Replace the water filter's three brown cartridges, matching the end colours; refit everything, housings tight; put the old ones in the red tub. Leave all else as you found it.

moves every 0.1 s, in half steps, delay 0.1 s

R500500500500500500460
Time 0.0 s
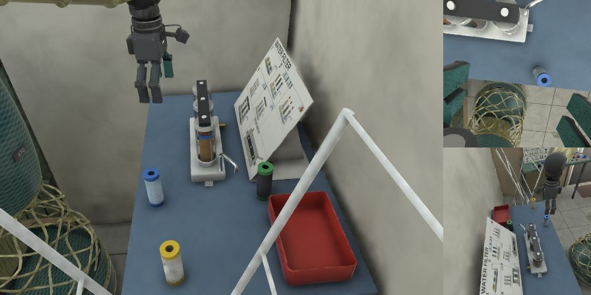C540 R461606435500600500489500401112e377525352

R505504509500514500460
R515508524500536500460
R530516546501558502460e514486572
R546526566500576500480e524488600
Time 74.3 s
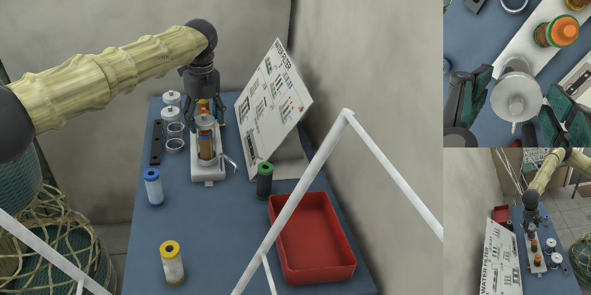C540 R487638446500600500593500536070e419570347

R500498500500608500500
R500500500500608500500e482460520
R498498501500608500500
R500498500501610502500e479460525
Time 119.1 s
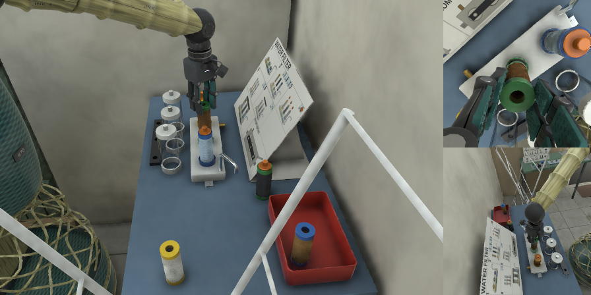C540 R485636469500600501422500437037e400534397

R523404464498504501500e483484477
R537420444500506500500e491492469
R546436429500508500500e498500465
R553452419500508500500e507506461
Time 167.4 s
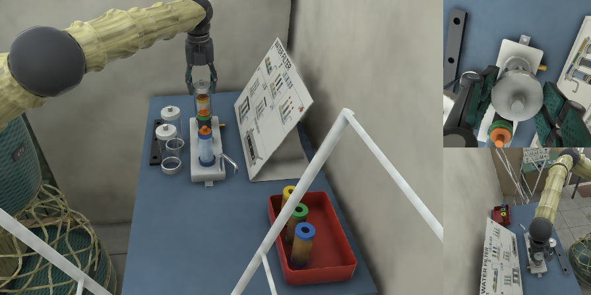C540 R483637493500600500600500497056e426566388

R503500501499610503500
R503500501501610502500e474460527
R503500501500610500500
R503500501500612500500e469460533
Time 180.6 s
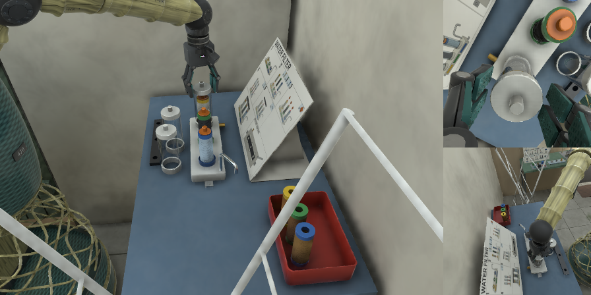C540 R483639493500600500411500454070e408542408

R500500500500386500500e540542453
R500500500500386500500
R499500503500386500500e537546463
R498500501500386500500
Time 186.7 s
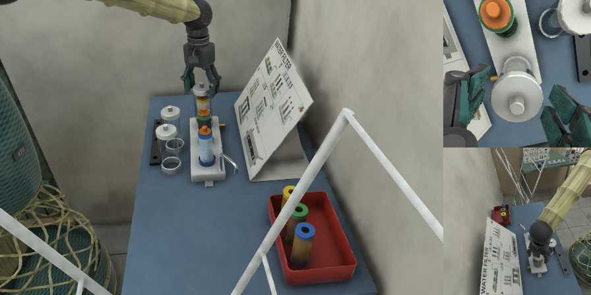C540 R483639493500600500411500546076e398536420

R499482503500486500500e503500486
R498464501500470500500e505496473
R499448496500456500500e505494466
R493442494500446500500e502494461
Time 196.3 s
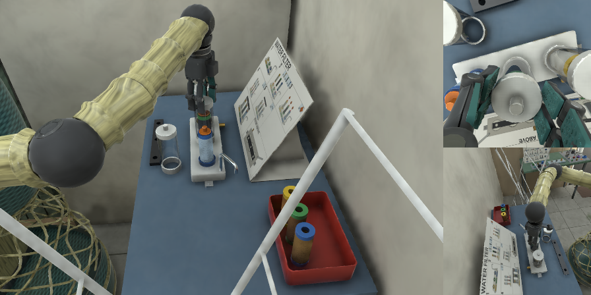C540 R484637470500600500555500583056e435594361

R504500492500606500500e490474495
R502500493498606501500e490476497
R501500491498606501500e491474499
R501500491498606501500e489470500
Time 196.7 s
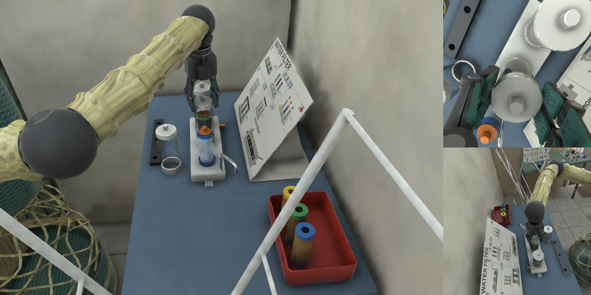C540 R485637470500600501598500521056e433589361

R499500492496604501500e488468502
R499500492497604503500e488466507
R499500492497606503500e488466507
R497500492500606504500e488468507
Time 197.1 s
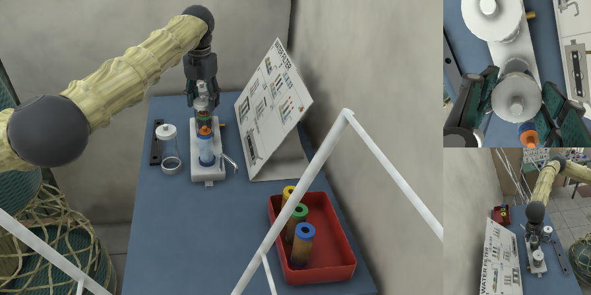C540 R485637470501600501584500446056e431582361

R497500492500608504500e486466507
R496500495500610504500e486466507
R496500495501610504500
R496500495501610504500e484464508
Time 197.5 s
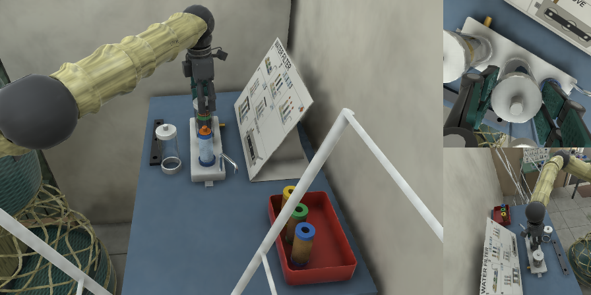C540 R485637470501600500519499402056e428574364

R497500497501610504500
R497500497501608504500e483466511
R496500500501608502500
R496500500500610500500e478460517
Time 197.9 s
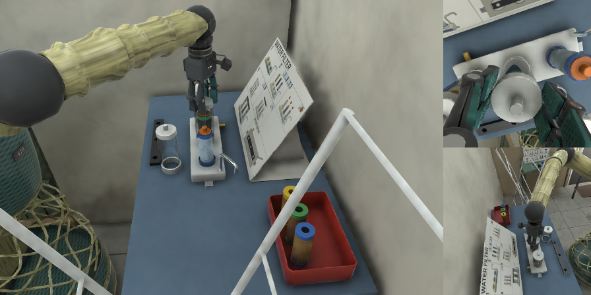C540 R485637469500600500442500418056e424566367

R498500501500612500500
R498500501500614500500e476454526
R499502503498612501500
R499502503498610501500e471454536
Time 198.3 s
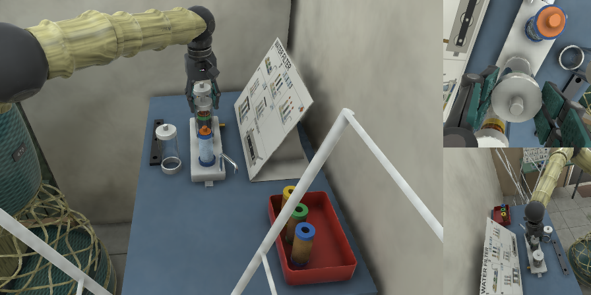C540 R485637469500600500401500488056e419557371

R501502502498586501500e471458536
R503500501501542502500e480470527
R503502501501488502514
R503502501500432500500e518526480
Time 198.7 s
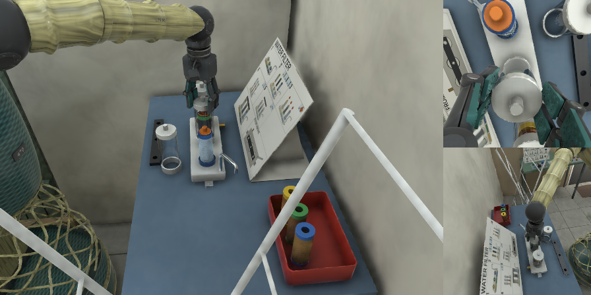C540 R485637469501600500411501546056e413548378

R501502502500396500500
R500500500500386500500e532550465
R498498501500388500500
R500500500500390500500e527548471
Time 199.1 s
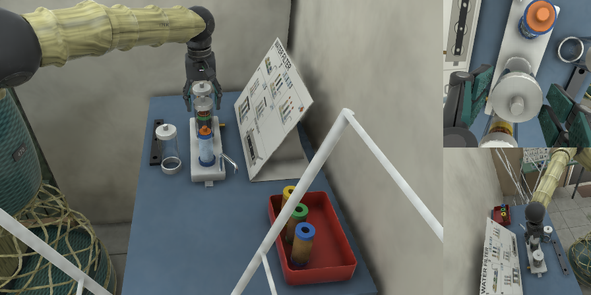C540 R485638470501600500402500482070e418555373

R501500502500392500500
R501500502500392500500e524546478
R500500500500392500500
R500502500500392500500e521544482
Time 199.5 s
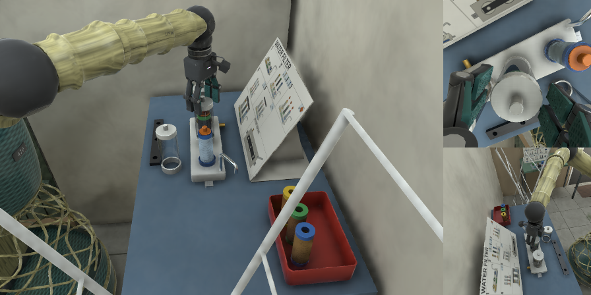C540 R485637470500600500446500416070e423565367

R500500500500392500500e520544484
R498502501500392500500e519542487
R498500501499392498500e515536490
R500500500499394498500e514534491
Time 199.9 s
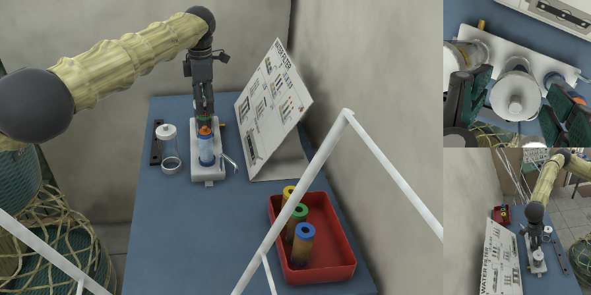C540 R485638470500600500525500403070e427574364

R500500500500396500500e514534493
R500500500500396500500e514536493
R500500500499396498500
R499500503500396500500e511532496
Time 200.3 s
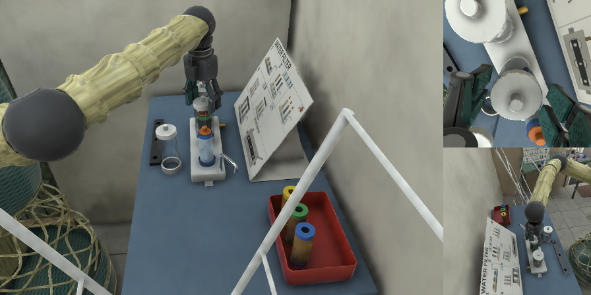C540 R485638469500600500586500450070e430581362

R499498503500398500500
R500502500500398500500e509530497
R500500500499396498500e509530497
R500502500499396498500e510530498
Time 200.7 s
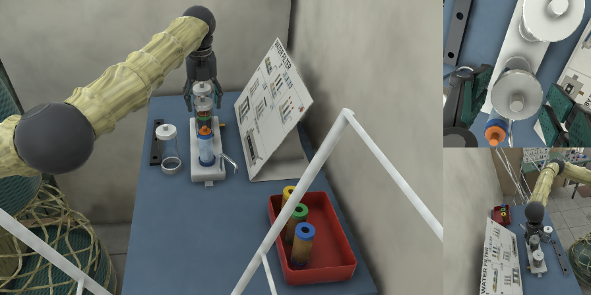C540 R485638470500600500597500525070e433588361

R500500500500396500500
R499500503500398500500e508526499
R501500502499398498500
R500502500499396498500e508528499
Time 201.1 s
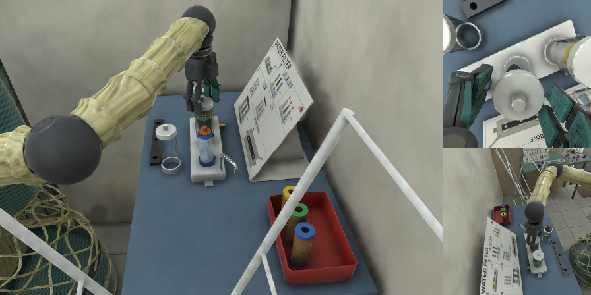C540 R485638470500600500551500586070e434593361

R498500501500396500500
R500500500500396500500e506524500
R500498500500398500500e506524500
R498500501500398500500
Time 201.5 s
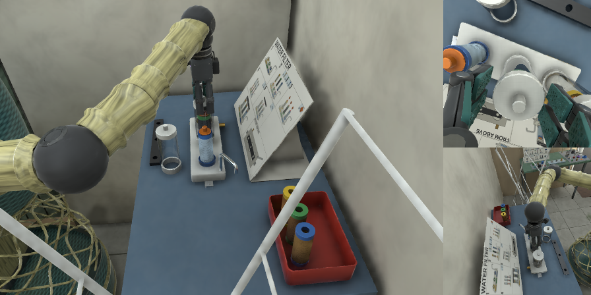C540 R485638470500600500476500597070e436598361

R500500500499396498500e505518502
R498500501499406498500
R501502502500444500500
hold
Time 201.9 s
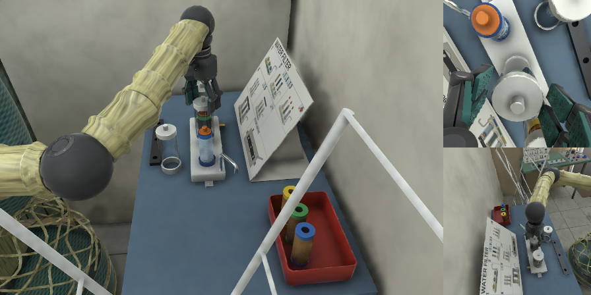C540 R485638470500600500416500554070e437602361

hold
hold
R500498500500502500473
R500498500500510500500e500504500
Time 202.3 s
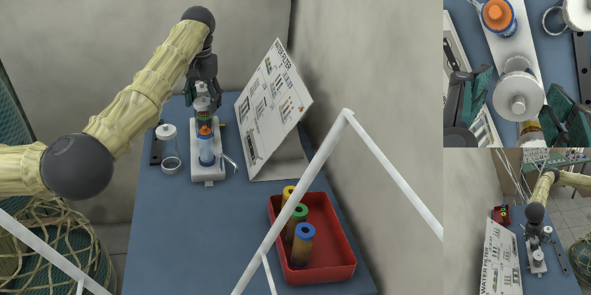C540 R485638470500600500412500547070e437602361

R498500501500546500500e499500498
R502502499500584500500e497490497
R502502499500600500500e495482498
R502502499501604502500e495482498
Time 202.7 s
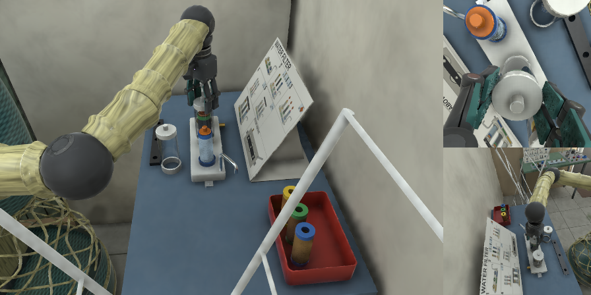C540 R485638470500600500432500573056e437601361

R501502497501604502500e495480498
R501502497501604502500e495480498
R502502499501604502500e493480498
R501502497501606502500e493480498
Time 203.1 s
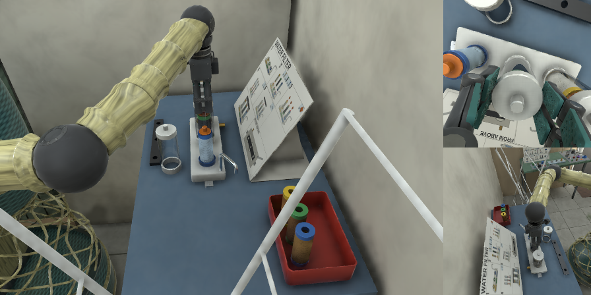C540 R485638470500600500502500600056e436597361

R501502497500606500500e493480498
R501502497500604500500
R501502497500604500500e491474499
R501502497500606500500e494478500
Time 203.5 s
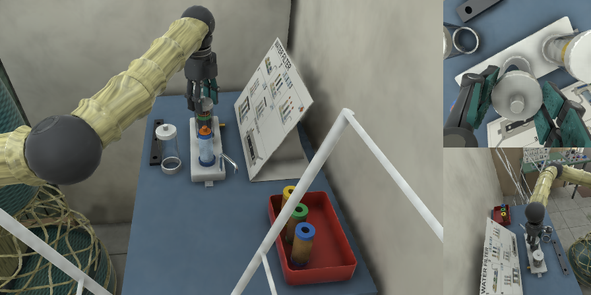C540 R485638470500600500572500569056e434592361

R501502497501604502500
R501502497501604502500e490472502
R501502497499606503500e491474503
R501500497499606503500e489470506
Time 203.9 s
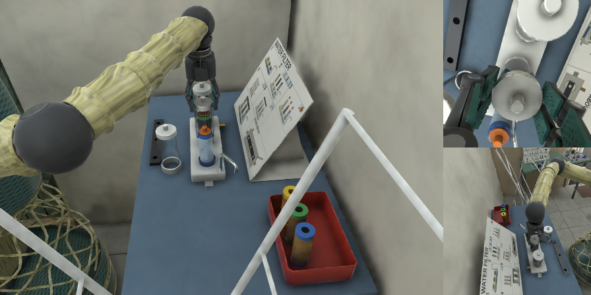C540 R485638470501600501600499499056e432586361

R499500498499604503500e489470506
R499502498499604503500
R499502498501606504500e488468509
R499502498501608504500e488472507
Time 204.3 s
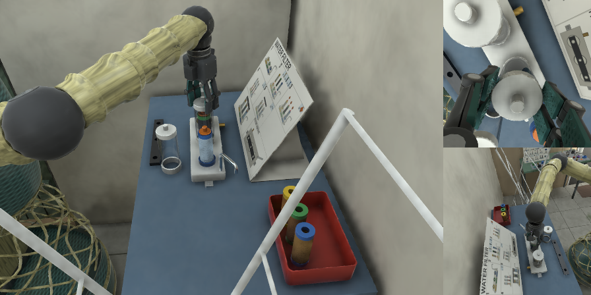C540 R485638470501600500570499429056e429579363

R501500497501608504500e488472507
R499500498501610504500
R499500498503610501500e482462509
R499500498503608501500e482464509
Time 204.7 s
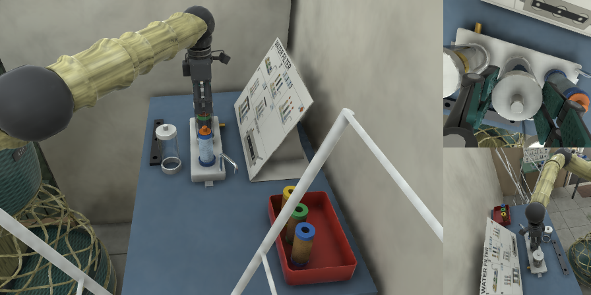C540 R485638470500600499497499400056e426571365

R499500498503608501500e481464511
R499500498502610499500e480460514
R499500498500610500500
R499502498500610500500e474454522
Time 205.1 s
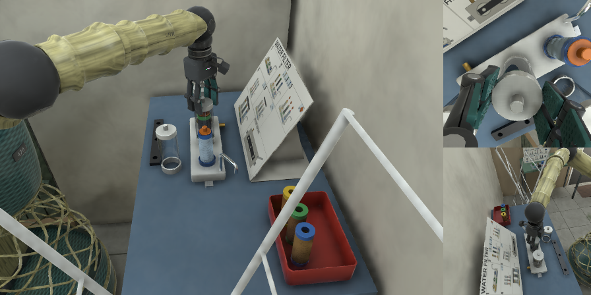C540 R485638470500600500425500434056e422563368

R499502498500612500500e475458524
R499502498500604500500
R499502498498592501500e476462528
R500502500498582501500e475460535
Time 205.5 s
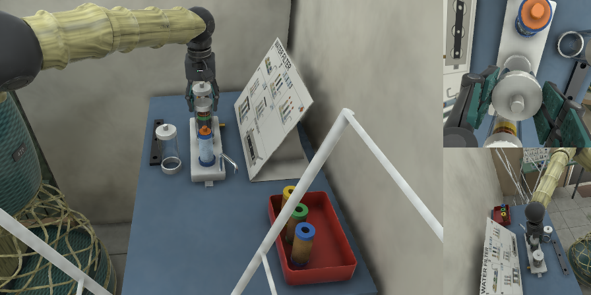C540 R485638470500600501400500509056e416553374

R499502498499556503500e472458538
R499502498499524503514
R499500498498474501500
R501500497500422500500
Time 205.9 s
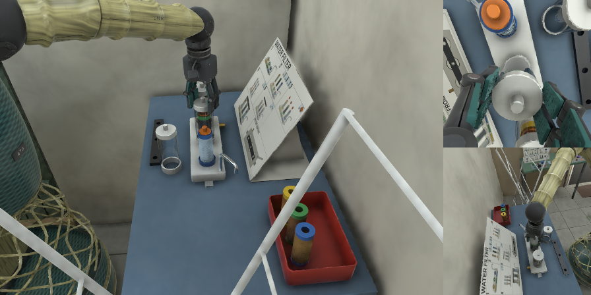C540 R485638470501600500412500548057e412546380

R500500500500394500500e530544465
R499500503500388500500e535552463
R501500502500388500500e532550467
R500500500499390498500e528546472
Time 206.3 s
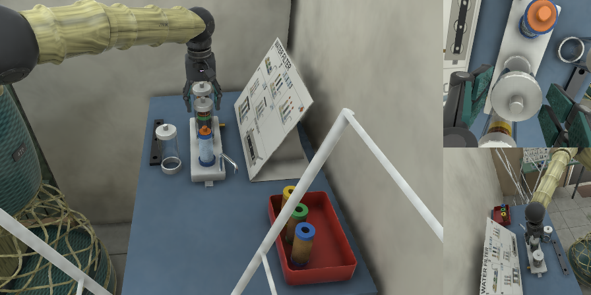C540 R485638470500600500402500481070e417554373

R500500500499392498500
R500500500500392500500e524544478
R498500501500392500500e524548478
R500502500500392500500
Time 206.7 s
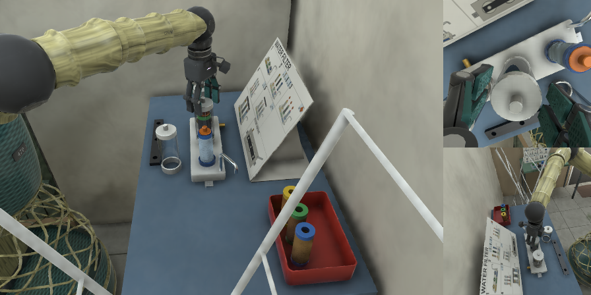C540 R485638470500600500448500415070e422563368

R500500500500392500500e520540486
R499500503499392498500e520542486
R500502500499392498500
R500502500500392500500e515538490
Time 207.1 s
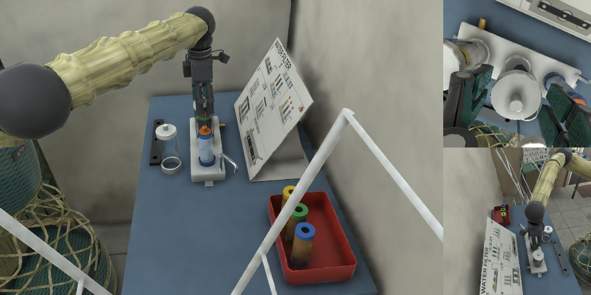C540 R485638470500600500526500403070e427572364

R498498501500392500500e517540489
R500502500499394498500e516538492
R500500500499396498500
R498500501500396500500e511532496
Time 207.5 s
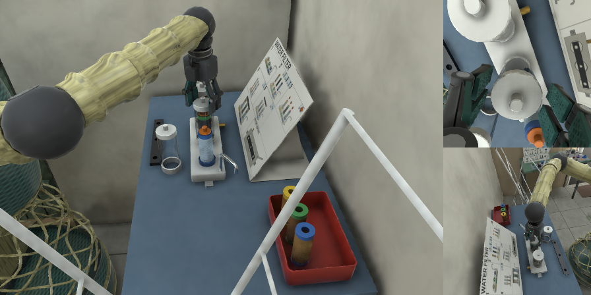C540 R485638469500600500588500453070e430580362

R501500502500396500500e513538495
R500502500500396500500
R500500500499398498500e509526497
R498498501499398498500
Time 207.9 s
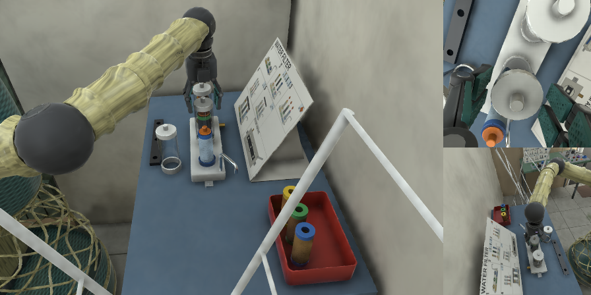C540 R485639469500600500596500529070e432587361

R501502502500396500500e508528499
R501500502500396500500e508530499
R498500501500396500500e508528499
R500500500499396498500e508526499
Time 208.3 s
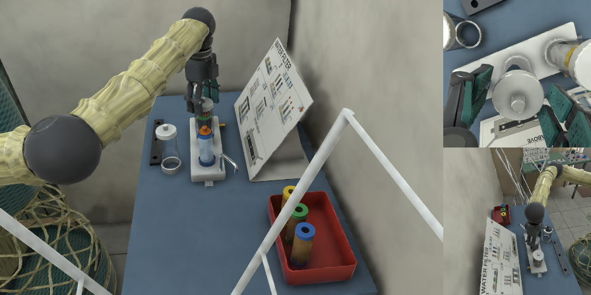C540 R485638470500600500548500588070e434593361

R498500501499398498500
R501502502500398500500e506524500
R501498502500396500500
R500502500500396500500e506524500
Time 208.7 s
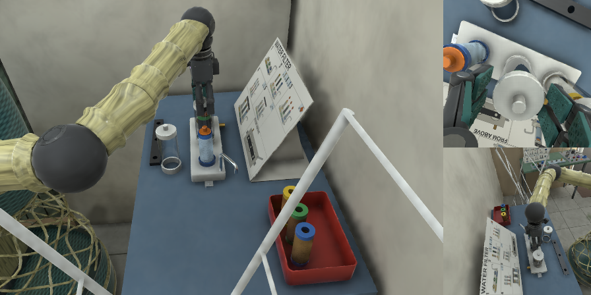C540 R485638470500600500473500596070e436598361

R498500501499398498500
R500500500499416498500e504520500
R500500500500456500500
hold
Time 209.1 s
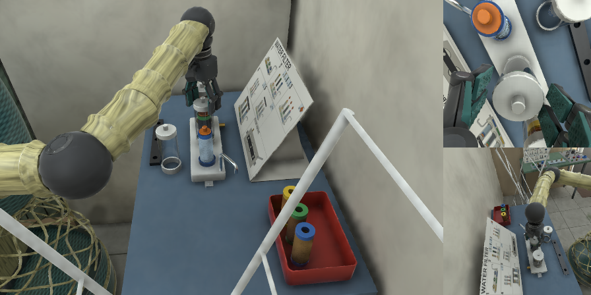C540 R485638470500600500416500554070e437602361

hold
R498498501
hold
R500500500500500500473
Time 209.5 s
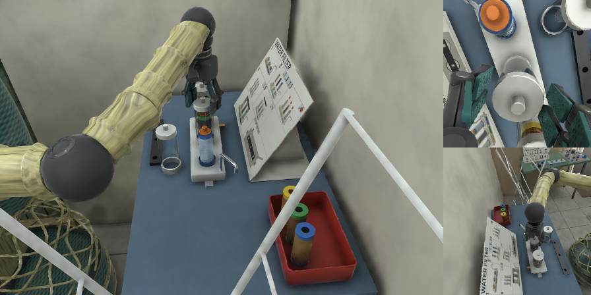C540 R485639470500600500413500549070e437603361

R500500500500502500500
R500500500500508500500
R500500500500540500500
R502500499500578500500e496482500
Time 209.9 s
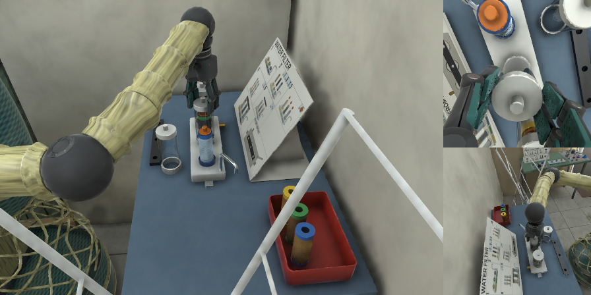C540 R485638470500600500414500551056e437602361

R502500499500598500500e496484500
R502500499500602500500e496482500
R502500499501604502500e496480500
R502500499501606502500e494478500
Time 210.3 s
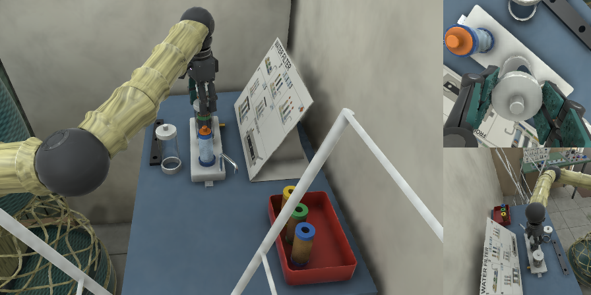C540 R485639470500600500463500593056e436599361

R502500499501606502500e494478500
R502500499501608502500e493478498
R501500497500608500500e493476498
R501500497500606500500
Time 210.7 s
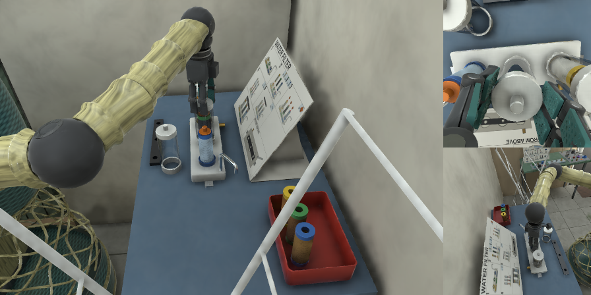C540 R485639470500600500540500592056e435594361

R501500497500606500500e490470502
R501500497500608500500e492476501
R501500497500608500500
R501500497499608503500e489470504
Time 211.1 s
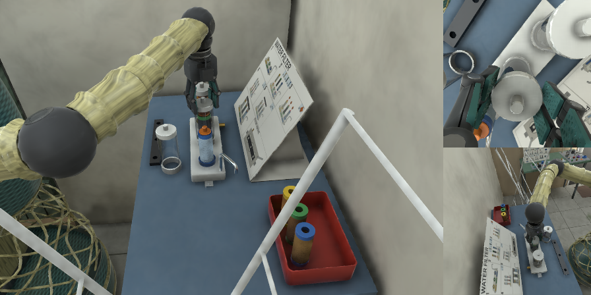C540 R485639470500600500593500536056e433588361

R501500497499608503500e491476505
R501500497499606503500
R499500498499606503500e488466507
R499500498499608503500
